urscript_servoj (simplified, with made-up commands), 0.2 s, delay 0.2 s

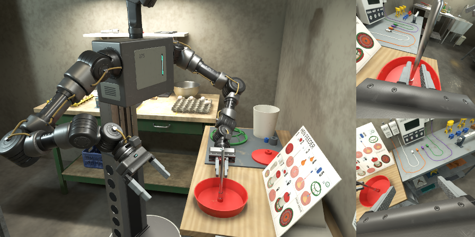R joints -11 55 11 134 -53 -41 -92, 460 -395 248, 78 12 -62, 16 -99 0, 110. L joints 61 21 -112 91 12 -13 -115, 526 -64 128, 39 -82 -41, -91 -42 0, 23. Torso joints 919. Base. Camera 882 -897 713, -52 77 -36, 83 56 -1
right: servoj([-0.1979, 0.9614, 0.1881, 2.3445, -0.9271, -0.7214, -1.6113])
right: rq_move(0)
left: servoj([1.0615, 0.3672, -1.9599, 1.5818, 0.2115, -0.2200, -2.0000])
left: rq_move(201)
set_torso([0.919])
set_base([0.000, 0.000, 0.0000])

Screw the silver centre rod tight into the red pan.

right: servoj([-0.1963, 0.9620, 0.1863, 2.3453, -0.9280, -0.7225, -1.6092])
left: servoj([1.0726, 0.3880, -1.9607, 1.6162, 0.2068, -0.2342, -2.0018])
left: rq_move(185)
set_base([0.000, 0.000, 0.0002])
